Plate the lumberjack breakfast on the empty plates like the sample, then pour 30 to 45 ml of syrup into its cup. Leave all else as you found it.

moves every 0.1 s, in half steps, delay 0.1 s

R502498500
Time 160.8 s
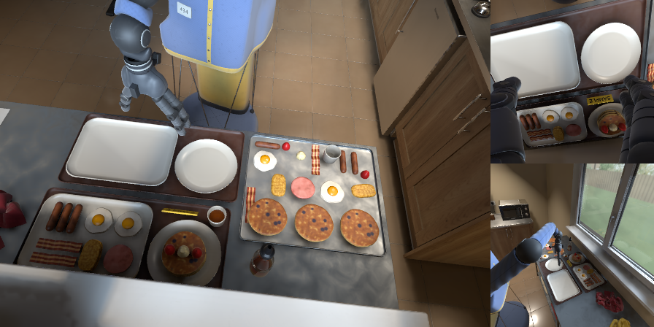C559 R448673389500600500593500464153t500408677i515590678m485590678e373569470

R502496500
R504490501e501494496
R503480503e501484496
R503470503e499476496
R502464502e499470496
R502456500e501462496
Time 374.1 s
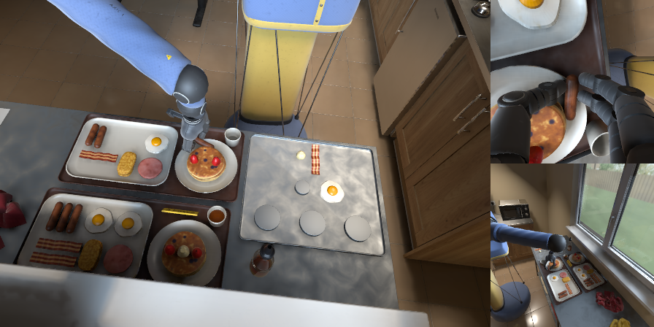C559 R472724405496597524541480589017t500480676i515519678m485519678e392584423

hold
hold
Rm500499500
Ri500498500
R499496504
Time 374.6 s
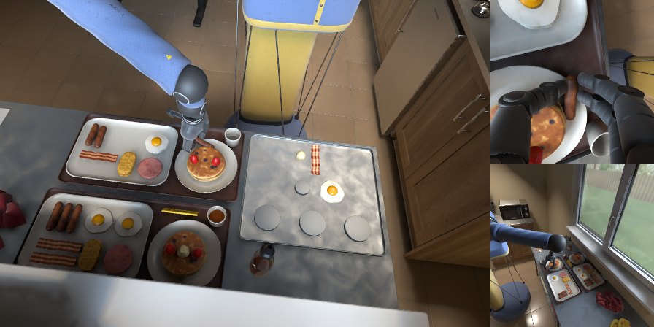C559 R472724405496597524541480589015t500481676i515517677m485519677e392584423

R495494505500500502500
R490492508501500504500m500498500
R490492510501500504500m500499500
R491492510501500504500
R492492508
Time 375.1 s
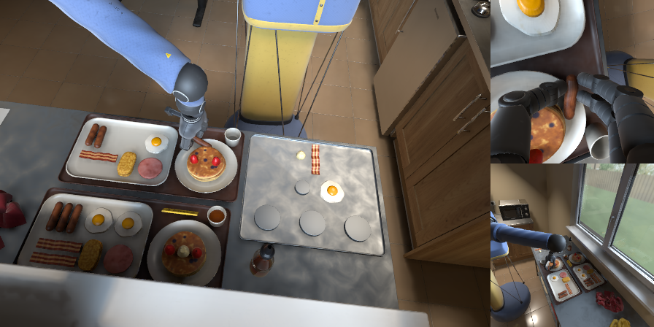C559 R470723406494597524541480589014t500481676i515517678m485518677e392584424

hold
Rt500501500
Rt500499500i500501500m500501500
Rt500496500i500505500m500504500
Rt500493501i500507501m500506501
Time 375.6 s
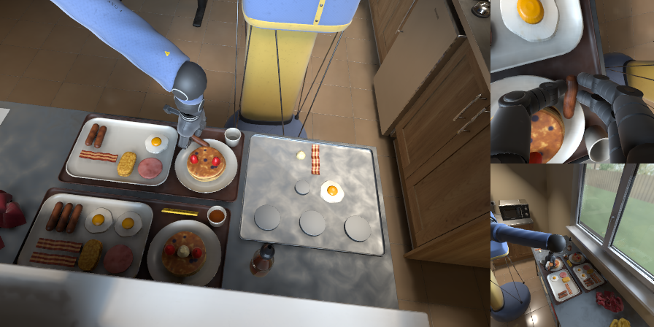C559 R468722407493597525541480589014t500481676i515517678m485518677e392583425

Ri500507501
Ri500504500
hold
Rm500501500
hold
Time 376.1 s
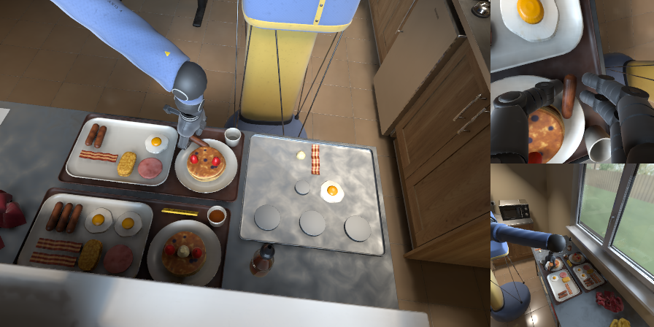C559 R468722407493597525541480589028t500474677i515524678m485524678e392583425

hold
hold
R509500498502500502500
R517502496503500505500
R522504495
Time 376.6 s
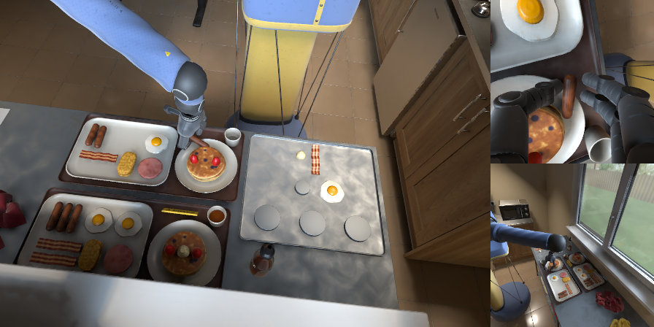C559 R469722407492597525541480589028t500474677i515524678m485525678e392583424

R522506495501500504500
hold
R506498499
hold
hold
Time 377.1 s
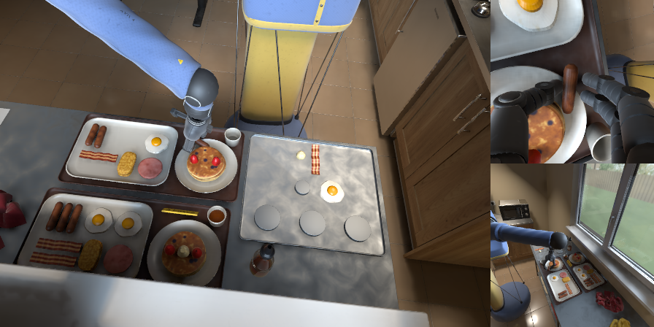C559 R472724405490596526542480589028t500474677i515524678m485525678e397584418

hold
hold
hold
hold
hold
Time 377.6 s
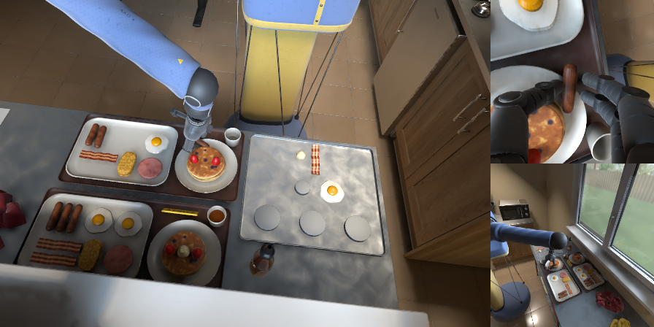C559 R472724405490596526542480589028t500474677i515524678m485525678e397584418

R502498500t500506500i500495500m500494500
hold
R502498500t500506500i500495500m500494500
Rt500501500i500499500m500499500
Rt500504499i500497499m500497499
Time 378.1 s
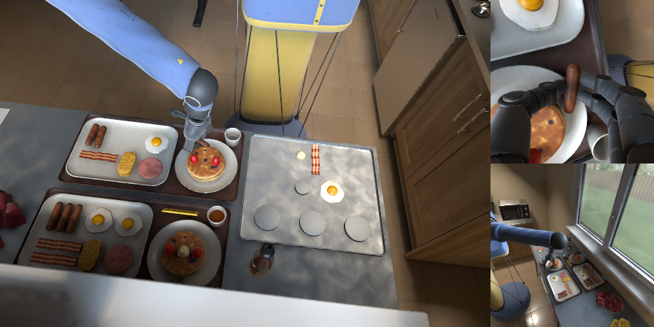C559 R472724405490596526542480589018t500480677i515520678m485519678e397584418

Rt500506498i500496499m500495499
hold
R502496500m500496499
R503490503t500504499i500497499
R503482505t500502500i500498500m500498500
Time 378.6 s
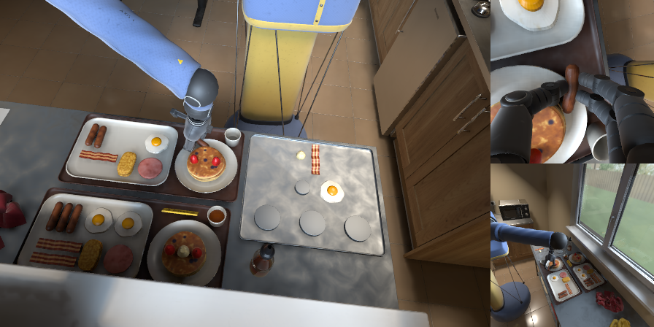C559 R472724405490596526542480589011t500483676i515518678m485516678e397584418

R503472507493498496500e484486523
R503464507485498494500e465482543
R504458511479498491500m500498499e451482563
R502456511476498488500
R502458509474498488500
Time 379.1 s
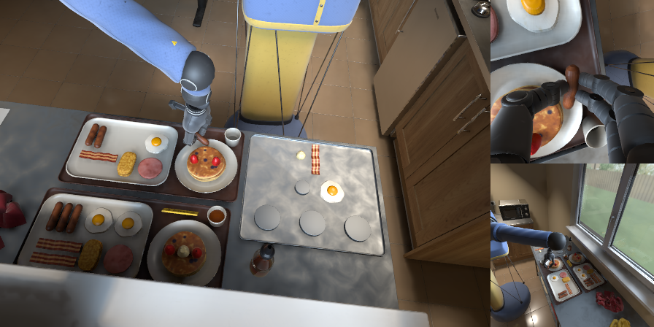C559 R473717406493598517540487591011t500483677i515517678m485516678e391580425

R503462505476498488500t500501500i500499500m500499500
R502476502
R502490502494500499500
hold
hold
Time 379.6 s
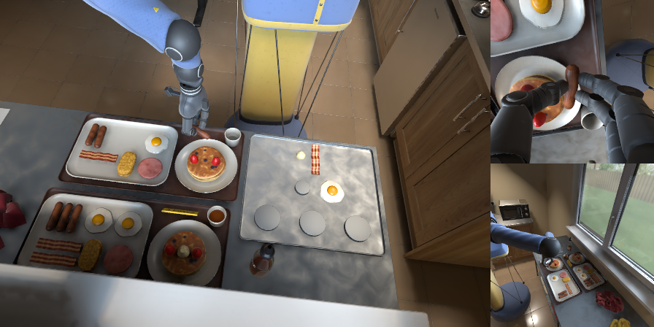C559 R473710407500600501538499592012t500483677i515518678m485516678e382579439

hold
hold
hold
R501498504
hold
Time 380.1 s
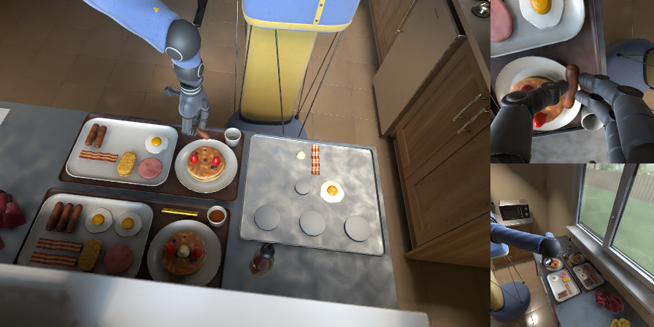C559 R473710407500600501539499592012t500483677i515518678m485516678e381580440

hold
hold
hold
hold
hold
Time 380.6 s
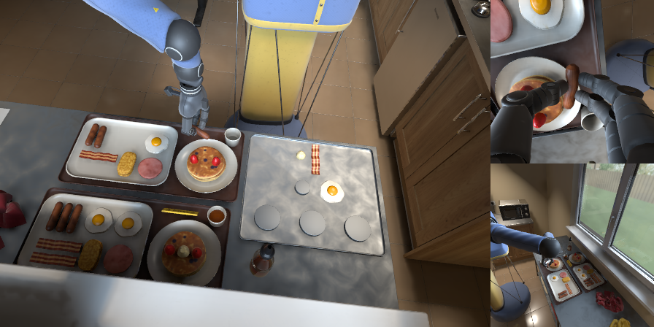C559 R473710407500600501539499592012t500483677i515518678m485516678e381580440

hold
R500494502500498500500
R487482501502488498500
R471472502507478497500
R452474501509470498500
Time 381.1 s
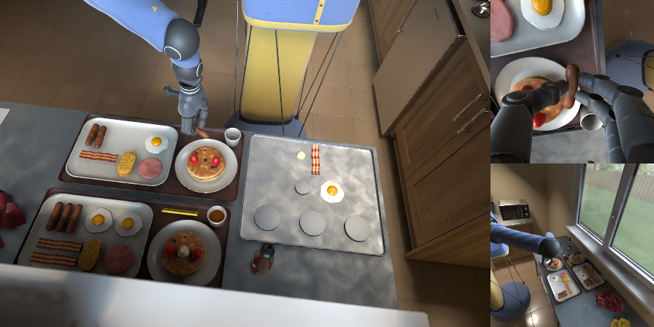C559 R471709407501600502535498594012t500483677i515518678m485516678e380579442

R443480499509464498500e473494553
R443486499508462500500e478494544
R445490500508462500500e486498534
R447494500510462500500
R449494499510462502500
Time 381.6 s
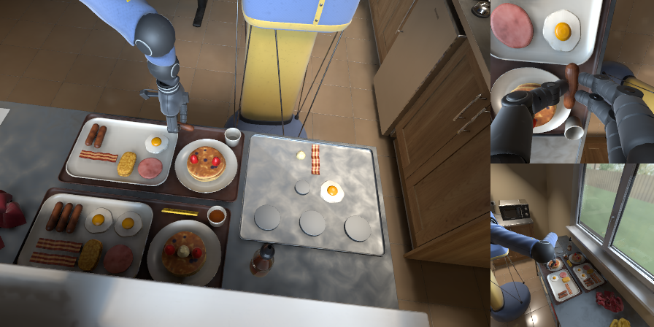C559 R457705407501600510504490599012t500483677i515518678m485516678e375578454

R451494499509464504500
R451496501509464504500
R452496501508462502500
R452496501507462504500e500490502
R455496500509462506500e504490491
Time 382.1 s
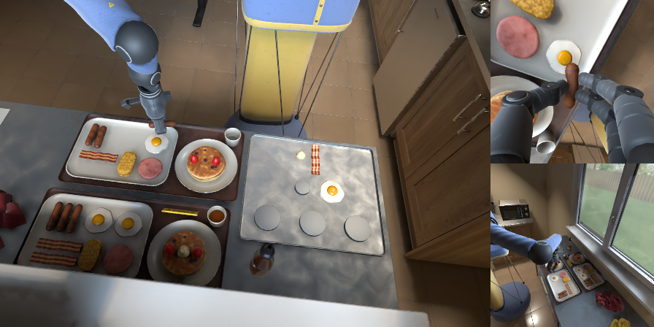C559 R443704407495598517471482594012t500483677i515518678m485516678e373578457

R455496500509462506500e507494489
R455498500509462506500
R454496502507462506500
R454498502506462508500
R454500502506464508500e503494495
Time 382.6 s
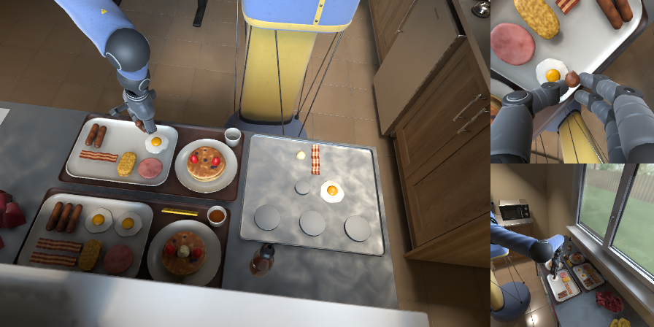C559 R430704406485596521442474577011t500483677i515517678m485515678e374576455

R455500500506464508500e503488495
R454502502506462510500e500488498
R452504503504462509500e502492502
R452506503504462509500e499496506
R450508503504462509500e493504515
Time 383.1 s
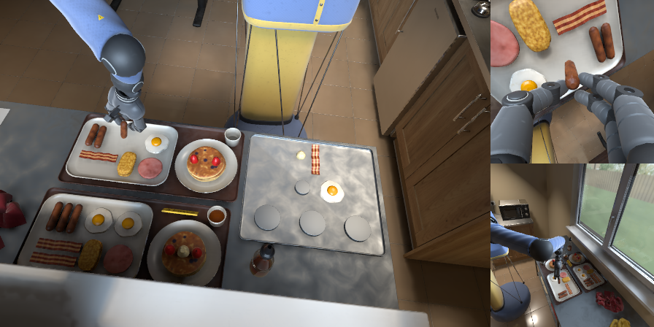C559 R417705406471594519421466551010t500483677i515517678m485515678e375573455

R448514502504462511500e490510516
R450526503502462511500e490518518
R456532504502464511500e490520516
R470538503500468508500e494522509
R485540503501474506500
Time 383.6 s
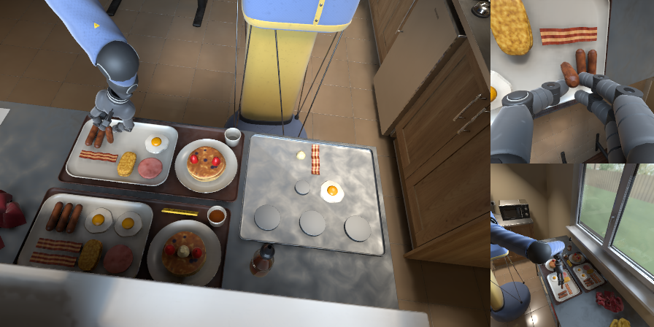C559 R403711406459591510412458521010t500483677i515517678m485515678e373575458

R495544503499486504500
R500548502e500534492
R502542502t500498500m500502500e496540501
R502530502e495532505
Re497518505
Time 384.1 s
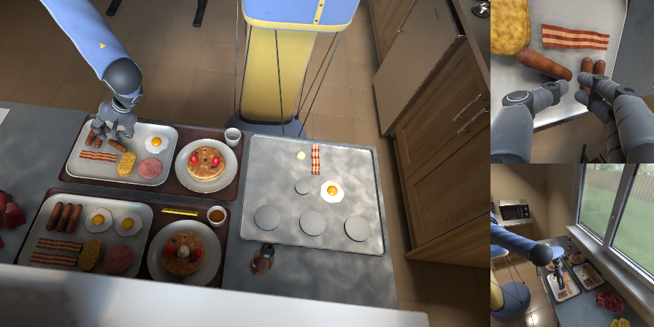C559 R400723406455589506411455511010t500484677i515517678m485515678e373582456

R503500503
hold
R502496502t500497500i500503500m500503500
R502500502t500494500i500506500m500506500
R502502502
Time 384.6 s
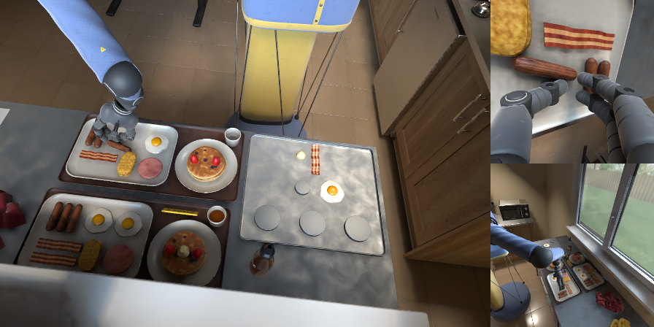C559 R400725406455589505411455511014t500481677i515517678m485517678e373584456

hold
hold
Rt500496501
Rt500495501
hold
R502480500500504500500t500495501
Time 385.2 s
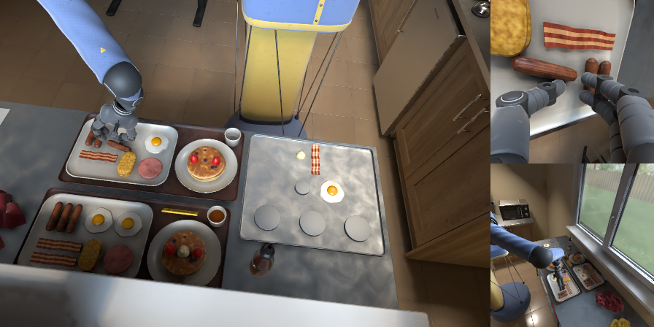C559 R400726406455589505411455511022t500478676i515523678m485522678e373584456

R502462500500508498500t500491501i500503500m500503500
R502460500499520496500t500495501m500504500
R502468500499530494500t500499500i500503500
R502476498497536493500
R502480498497538493500e495496511
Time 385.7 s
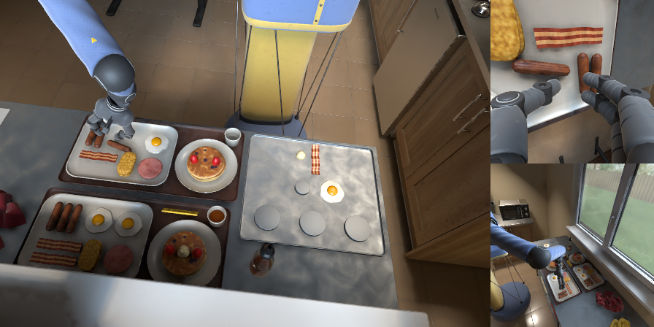C559 R401719406460591512413459526032t500471677i515525678m485526678e372582459

R502480498497538493500e495492511
R502480498495536493500
R502482498495536493500
R502482498495538493500
R505482497494538492500
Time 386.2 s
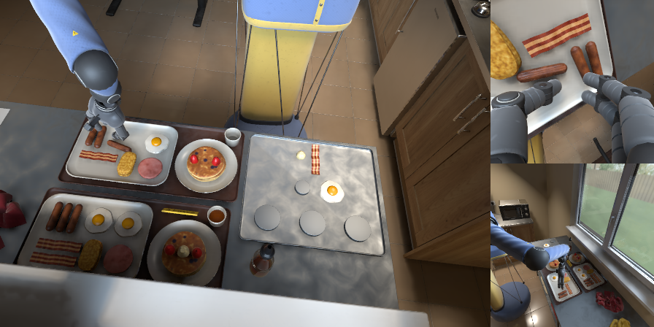C559 R401715406472594520424466555032t500472677i515526678m485526678e370581463

R505484497494536492500
R505484497493536494500
R507484495493536494500
R509486496493536494500
R510488494493536496500e493502521
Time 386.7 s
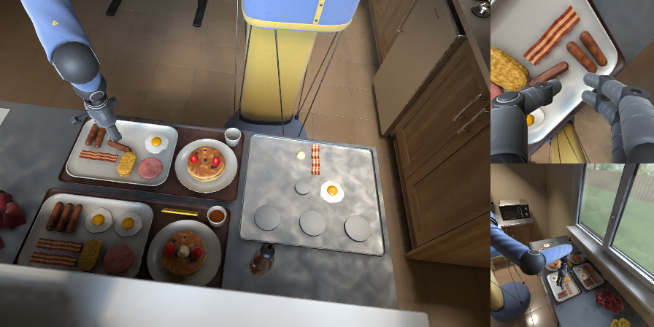C559 R402711405485597521445474580032t500472677i515526678m485526678e368583470

R509490496493538496500e493500523
R509490496493538496500
R510492494490536498500
R512494492490536498500
R513496495490536498500
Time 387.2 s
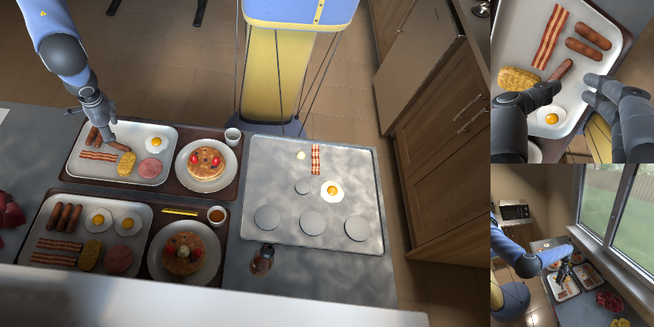C559 R405709402495598517474482595032t500472677i515526678m485526678e366583476

R513496495490536498500
R514498493490536500500
R514498493492538500500
R514498493492538500500
R514496491489536502500
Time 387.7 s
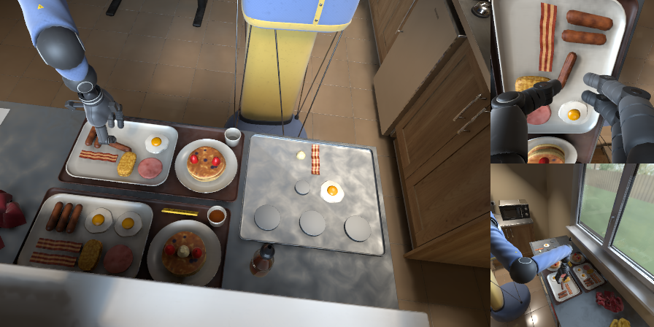C559 R408710400500599510508490599032t500472677i515526678m485526678e365586482

R514498491489534502500
R516500493491534502500
R513502495493528503500
R511502496494522501500
R507500497496512501500
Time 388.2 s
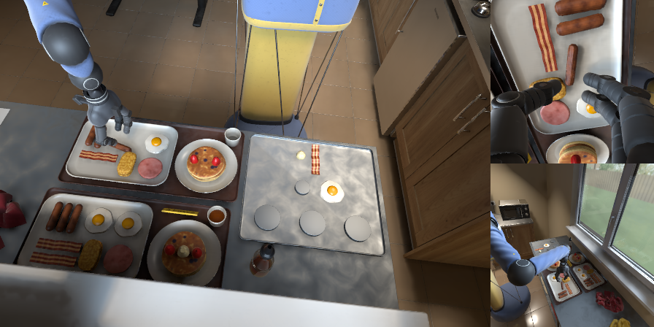C559 R411710398500600503536497593032t500472677i515526678m485526678e364588485

hold
R502496500500500500500
hold
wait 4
R504496501
hold
